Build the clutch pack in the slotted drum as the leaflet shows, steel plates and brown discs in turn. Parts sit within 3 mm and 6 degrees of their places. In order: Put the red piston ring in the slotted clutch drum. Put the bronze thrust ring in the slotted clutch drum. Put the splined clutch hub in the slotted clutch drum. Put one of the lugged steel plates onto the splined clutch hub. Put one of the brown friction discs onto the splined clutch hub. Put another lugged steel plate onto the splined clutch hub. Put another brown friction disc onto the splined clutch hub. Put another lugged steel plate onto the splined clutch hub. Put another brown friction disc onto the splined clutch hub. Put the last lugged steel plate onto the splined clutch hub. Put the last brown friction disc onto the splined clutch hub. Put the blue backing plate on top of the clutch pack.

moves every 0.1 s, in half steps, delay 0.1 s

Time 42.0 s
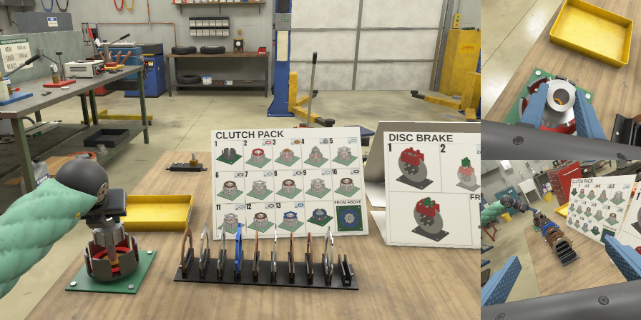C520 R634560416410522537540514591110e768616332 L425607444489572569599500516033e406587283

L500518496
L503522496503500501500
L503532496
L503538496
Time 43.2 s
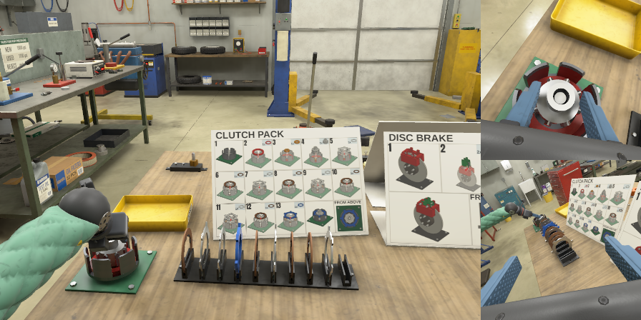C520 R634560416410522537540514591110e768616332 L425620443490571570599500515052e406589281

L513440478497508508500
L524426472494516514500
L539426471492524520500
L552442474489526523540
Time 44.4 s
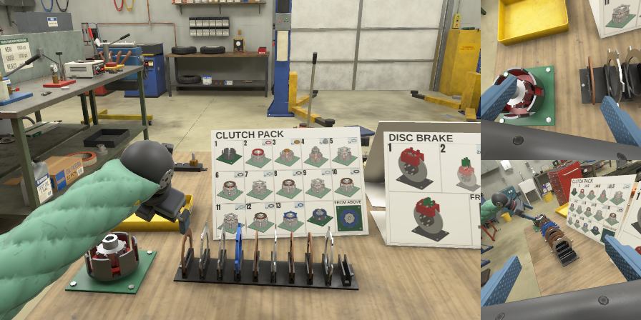C520 R634560416410522537540514591110e768616332 L463601433490579561586537466110e408585293

L610508492489526523500e524502575
L610508492489526523500e529502580
L610510492489526523500e530500583
L607510491491526522500
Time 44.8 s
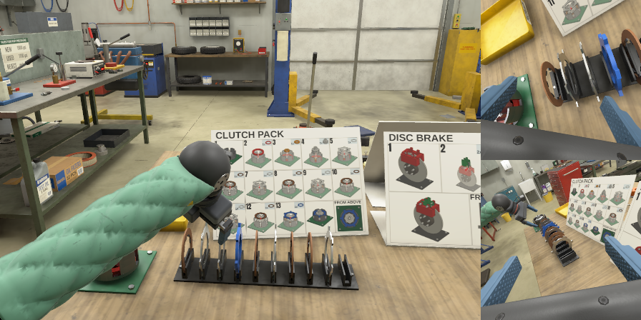C520 R634560416410522537540514591110e768616333 L485603431488581557571547448110e413585307

L609508490491526522500
L609508490489526523500
L608508493489526523500
L608510493488528521500e556492590
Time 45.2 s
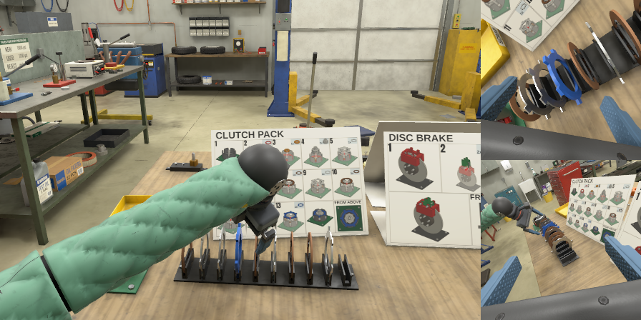C520 R635560416410522537540514591110e768616332 L507605430484583554551553433110e422584324

L606510492488528521500e556488586
L604508493491526522500e561488586
L604512493491526522500
L600514495489526523500
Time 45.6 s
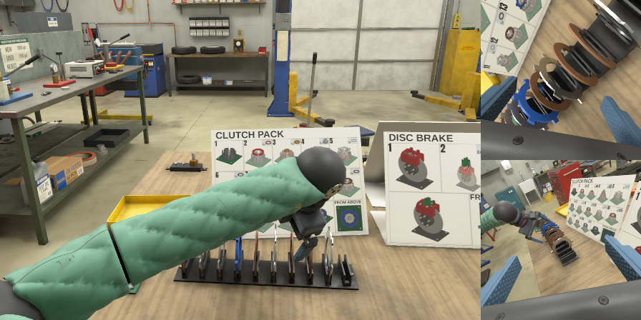C520 R635560416410522537540514591110e768616332 L529608429481584551528555421110e434581340

L592514496489526523500
L584516498491526522500
L568520502491524518500
L547520504492518515500
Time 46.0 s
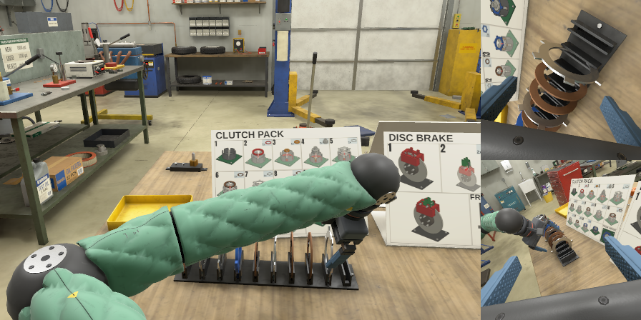C520 R635560416410522537540514591110e768616333 L548612429477584549503551414110e447580354

L522516504495512512500
L507512505498508505500
L501506502499504503500
hold
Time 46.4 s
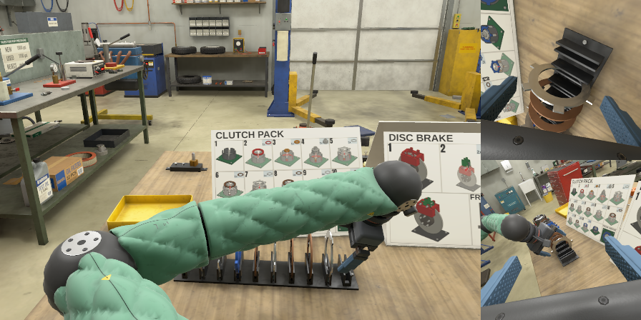C520 R635560416410522537540514591110e768616333 L553616430475584548493548413110e450580357

hold
hold
hold
L497498499
L495498498
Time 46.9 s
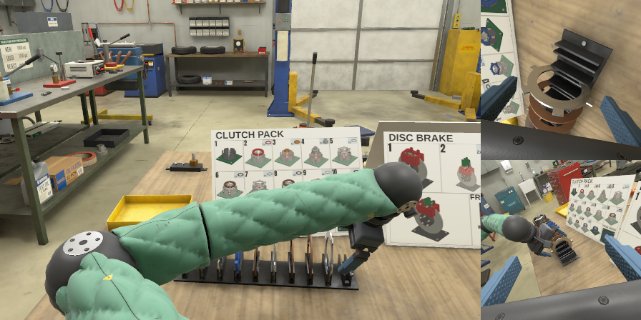C520 R635560416410522537540514591110e768616332 L553616430474584548492548412110e450580357

L493500499
hold
hold
hold
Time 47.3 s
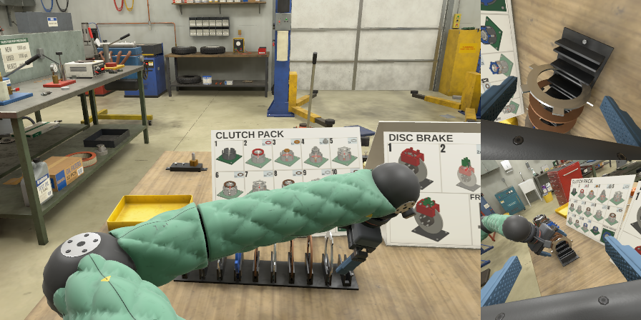C520 R635560416410522537540514591110e768616332 L552616430474584548492548412110e450580357

L502508504501500502500
L501522511
L496534518499500503500
L488536521
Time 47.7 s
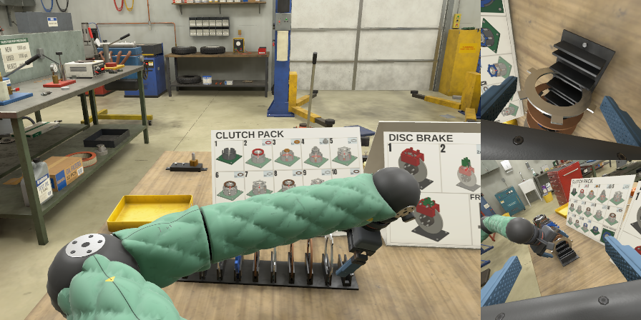C520 R635560416410522537540514591110e768616332 L552621432473584548492547412110e451582358

L487532520e501512502
L488522513e501512502
L494510505e504508503
hold
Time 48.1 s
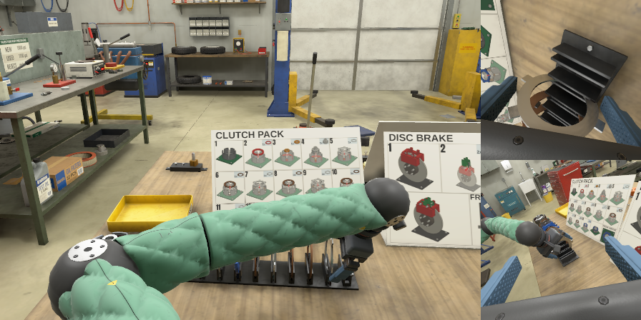C520 R635560416410522537540514591110e768616332 L551626436473584548492547412110e451584358

hold
L499496498502500499460
L498496496502500499460
L498498496500500500460
